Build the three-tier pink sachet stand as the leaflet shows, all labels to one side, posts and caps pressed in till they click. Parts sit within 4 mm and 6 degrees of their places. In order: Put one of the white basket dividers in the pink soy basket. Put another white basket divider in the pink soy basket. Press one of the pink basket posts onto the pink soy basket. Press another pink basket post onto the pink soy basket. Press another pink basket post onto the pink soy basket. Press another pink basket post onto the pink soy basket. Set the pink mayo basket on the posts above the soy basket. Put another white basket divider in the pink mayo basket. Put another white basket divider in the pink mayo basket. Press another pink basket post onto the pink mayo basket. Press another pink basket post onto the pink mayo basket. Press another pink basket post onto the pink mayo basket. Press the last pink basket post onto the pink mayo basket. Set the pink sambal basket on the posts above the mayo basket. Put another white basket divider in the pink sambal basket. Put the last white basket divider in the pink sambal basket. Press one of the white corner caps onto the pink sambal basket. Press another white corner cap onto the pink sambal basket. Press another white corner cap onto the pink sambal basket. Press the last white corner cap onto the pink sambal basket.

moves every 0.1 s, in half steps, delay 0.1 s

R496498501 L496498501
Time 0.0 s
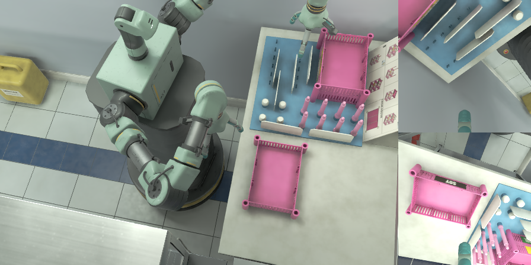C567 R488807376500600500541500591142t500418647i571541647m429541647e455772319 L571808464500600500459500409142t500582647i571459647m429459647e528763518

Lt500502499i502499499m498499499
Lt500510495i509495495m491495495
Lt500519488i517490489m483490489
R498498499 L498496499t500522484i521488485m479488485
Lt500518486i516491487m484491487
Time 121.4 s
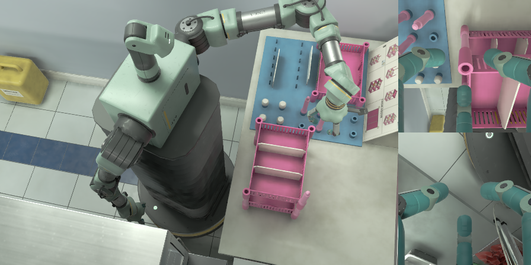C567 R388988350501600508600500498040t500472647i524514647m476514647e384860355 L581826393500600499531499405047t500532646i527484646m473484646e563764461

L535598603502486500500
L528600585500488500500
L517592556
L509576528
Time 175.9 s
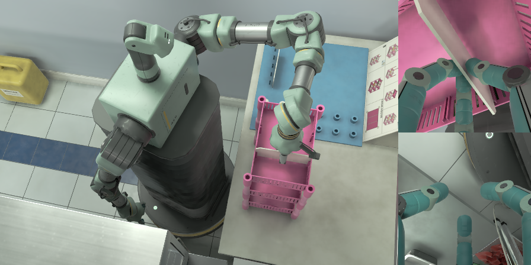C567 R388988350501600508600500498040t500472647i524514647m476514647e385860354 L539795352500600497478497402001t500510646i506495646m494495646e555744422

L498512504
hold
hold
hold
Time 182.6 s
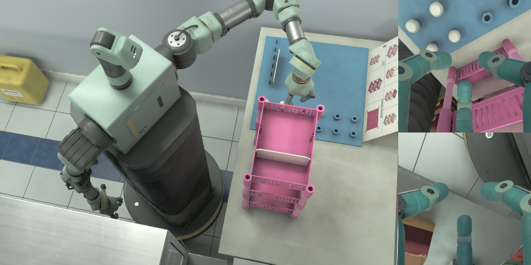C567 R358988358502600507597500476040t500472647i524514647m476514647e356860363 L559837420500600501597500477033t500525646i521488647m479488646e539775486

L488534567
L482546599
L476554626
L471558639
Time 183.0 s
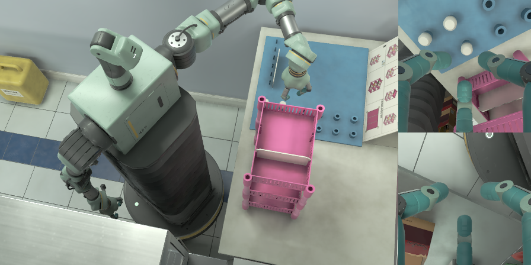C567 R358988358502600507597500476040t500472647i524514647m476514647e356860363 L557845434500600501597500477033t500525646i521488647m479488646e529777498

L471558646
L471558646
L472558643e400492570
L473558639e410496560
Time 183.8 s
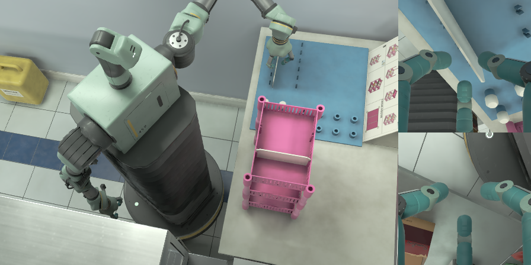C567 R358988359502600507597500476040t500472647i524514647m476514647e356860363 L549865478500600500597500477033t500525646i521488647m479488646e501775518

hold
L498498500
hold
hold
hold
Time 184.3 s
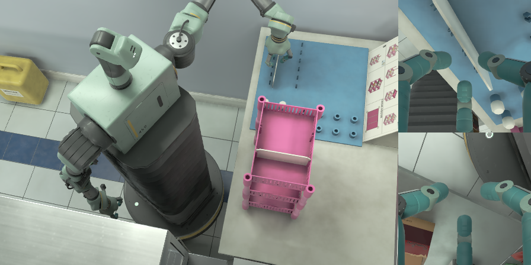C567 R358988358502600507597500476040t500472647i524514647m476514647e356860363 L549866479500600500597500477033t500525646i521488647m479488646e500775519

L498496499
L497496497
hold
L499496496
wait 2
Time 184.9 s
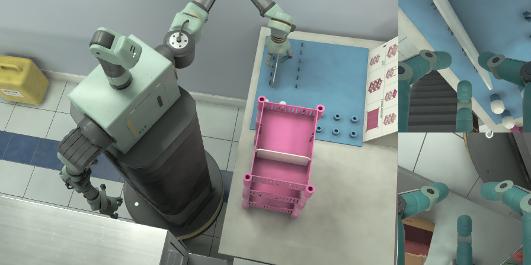C567 R358988358502600507597500476040t500472647i524514647m476514647e356860363 L549866479500600500597500477033t500525646i521488647m479488646e501775519

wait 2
Le492514502
Le486526503
Le483536506
Le483536506
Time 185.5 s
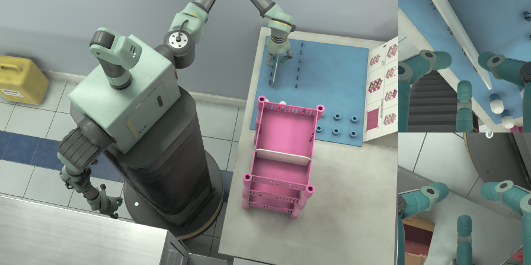C567 R358988358502600507597500476040t500472647i524514647m476514647e356860363 L549866479500600500597500477033t500525646i521488647m479488646e500777519

Le484538504
Le484538504
hold
hold
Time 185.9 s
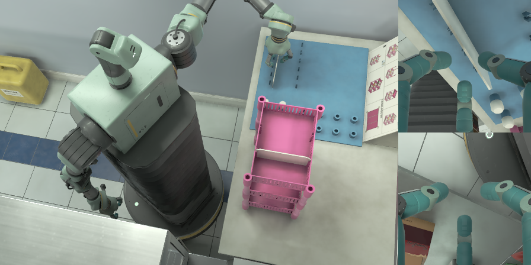C567 R358988358502600507597500476040t500472647i524514647m476514647e356860362 L549866479500600500597500477033t500525646i521488647m479488646e497784520

hold
hold
L500512500t500495500i496503500m504502500
L502528501
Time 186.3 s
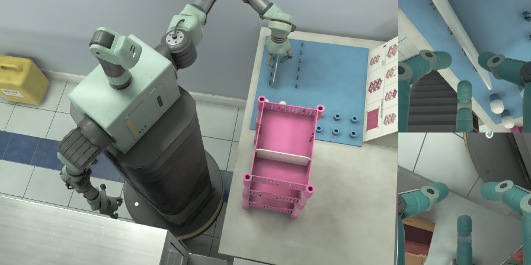C567 R358988358502600507597500476040t500472647i524514647m476514647e356860362 L549866479500600500597500477031t500524647i520488647m479488646e497785520

L502542501t500495500i496503500m504502500e513514493
L500544500t500495500i495502500m504503500e513514493
L498536500t500495500i495502500m504503500e509514494
L498524500t500495500i495502500m504503500
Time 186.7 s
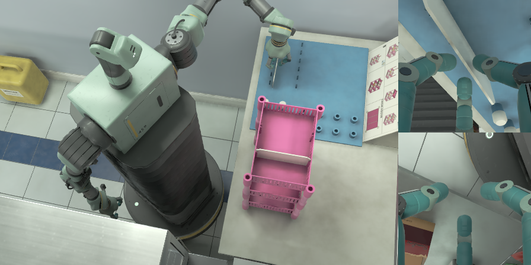C567 R358988359502600507597500476040t500472647i524514647m476514647e356860362 L549873479500600500597500477020t500518647i516491647m484491647e498786519

Lt500495500i495503500m504502500
Lt500495500i495503500m504502500
L498498499t500495500i495503500m504502500
Lt500495500i495503500m505502500
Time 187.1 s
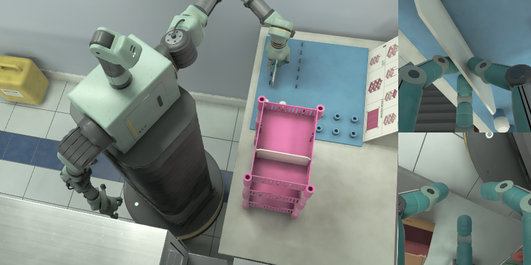C567 R358988358502600507597500476040t500472647i524514647m476514647e356860362 L549876480500600500597500477008t500512647i510494647m488493647e499787519

Lt500501500i499501499m505503500
Lm505503500
Lt500501499m505504499
L500494498t500494498i494504498m504503497
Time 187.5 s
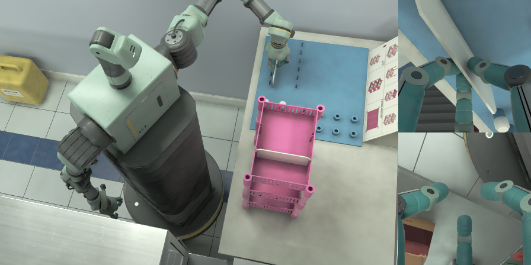C567 R358988358502600507597500476040t500472647i524514647m476514647e356860362 L549876479500600500597500477004t500512647i508495647m493495648e499787519

L498474499t500490496i490506495m508505494
L500448498t500487494i486508492m511507491
L508414492500504500500m512508492e493480506
L522388482500506500500e504476501
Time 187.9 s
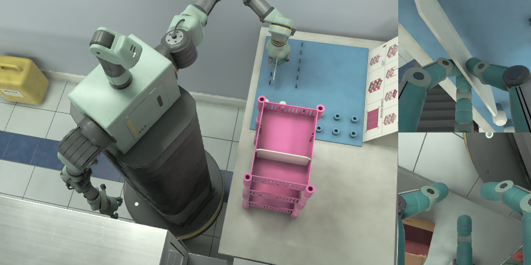C567 R358988358502600507597500476040t500472647i524514647m476514647e356860362 L550868479500600500597500476000t500510647i506495646m494496646e498785519

L543376466502512500500t500490495m510507493e534472487
L563374453502518501500e560470475
L576380442502522501500
L584386433502524501500
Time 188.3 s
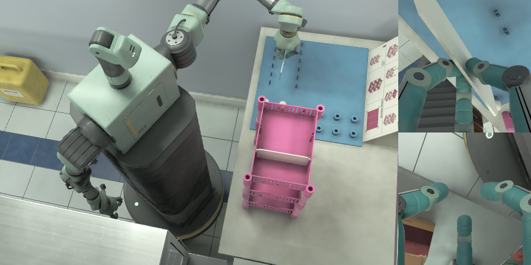C567 R358988359502600507597500476040t500472647i524514647m476514647e356860362 L560847473500600501595500467000t500510647i506495646m494496646e506780516

L587392427502526500500
L585394421502530500500
L582396417502532500500
L579396414502534500500
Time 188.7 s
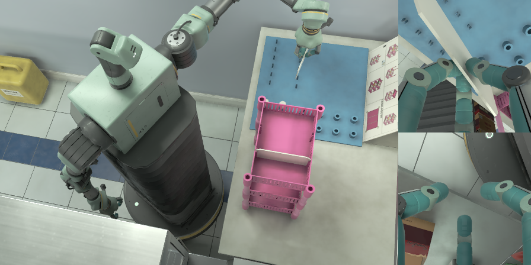C567 R358988358502600507597500476040t500472647i524514647m476514647e356860362 L573831461500600501589500454000t500510647i506495646m494496646e518776508

L574396409501534498500
L567396405501536498500
L557394399501538498500e573454397
L548394395501542498500
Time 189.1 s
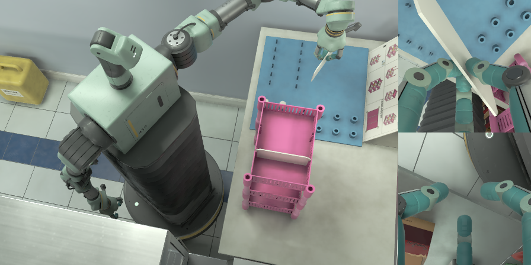C567 R358988358502600507597500476040t500472647i524514647m476514647e356860362 L587813445501600502577500436000t500510647i506495646m494496646e534773492

L534392390501544498500
L519394388501546498500e539420400
L500396385501548498500i489509492m511507492e526412405
L483400383501550498500e513414412
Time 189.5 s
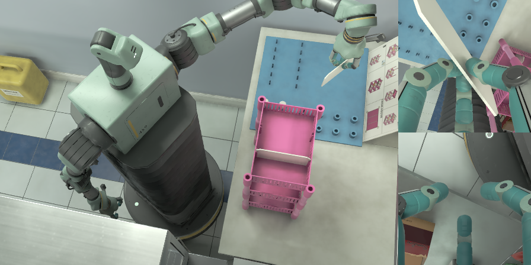C567 R358988358502600507597500476040t500472647i524514647m476514647e356860362 L593793423503600502554500416000t500510647i506495646m494496646e545757470

L460408382501552496500
L442418383501550496500
L420432386501550496500
L404444390500548498500
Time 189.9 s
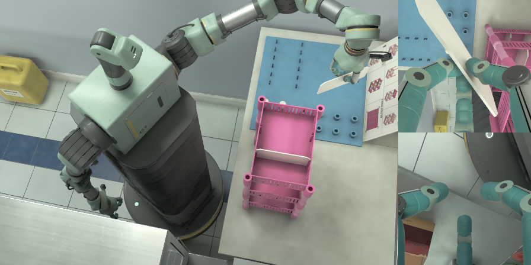C567 R358988358502600507597500476040t500472647i524514647m476514647e356860362 L585779403505600502526500403000t500510647i506496646m494496646e546745457

L392460397500546498500
L381472404500544498500
L372486410500542500500
L368496418500538500500e509502444
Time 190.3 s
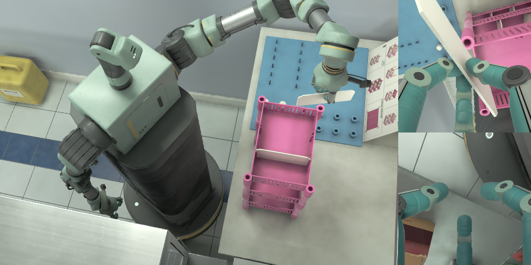C567 R358988358502600507597500476040t500472647i524514647m476514647e356860362 L568774387507600500502500400000t500510647i506496646m494496646e546741450

L375506428500534500500
L388512440500528500500
L417518459498520500500
L446520474498512500500
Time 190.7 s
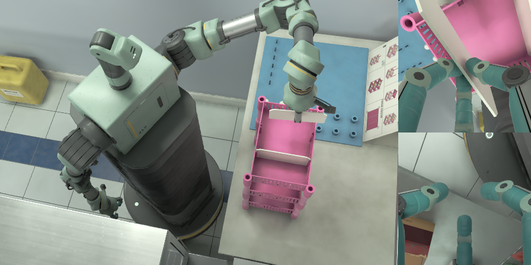C567 R358988358502600507597500476040t500472647i524514647m476514647e356860362 L547775375508600499482501402000t500510647i506496646m494496646e547742441

L473514490
hold
L496500501
L498498500500500502500
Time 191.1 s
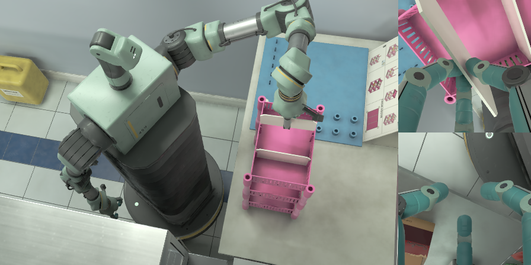C567 R358988358502600507597500476040t500472647i524514647m476514647e356860362 L543778372508600498478500402000t500510647i506496646m494496646e548744438

hold
hold
L496498501t499489495i490510493m511507493
L497502503497500497500
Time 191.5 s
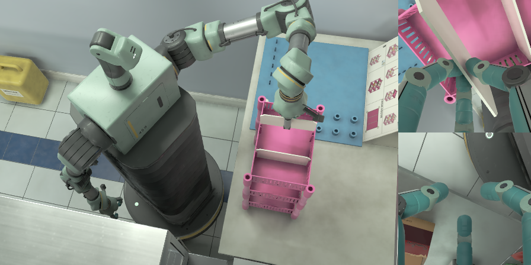C567 R358988358502600507597500476040t500472647i524514647m476514647e356860362 L543778372507600499478500402000t500510647i506496646m494496646e548744438

L499506504495502495500
L500510506492502494500i488507492
L500512506492504494500
L499512504495502495500
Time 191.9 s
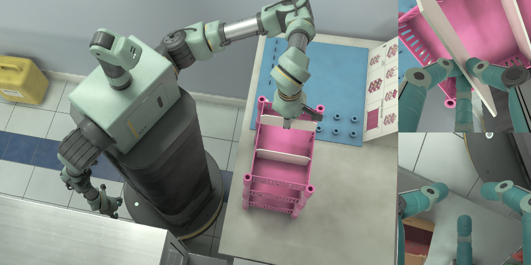C567 R358988358502600507597500476040t500472647i524514647m476514647e356860362 L543779373509599496477498403000t500510647i506495646m494495646e549745439

L499510502
L499510502
L496508501
L494508501
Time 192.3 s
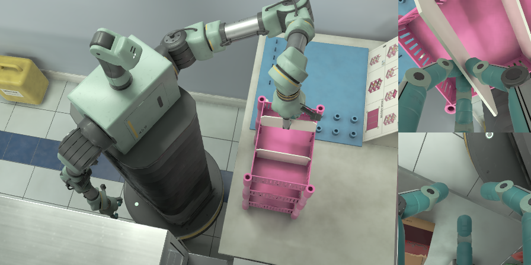C567 R358988358502600507597500476040t500472647i524514647m476514647e356860362 L543782373511599494476496403000t500509647i506495646m494495646e549748441

L490506502
L490506502
L492506502
L496508501500500502500
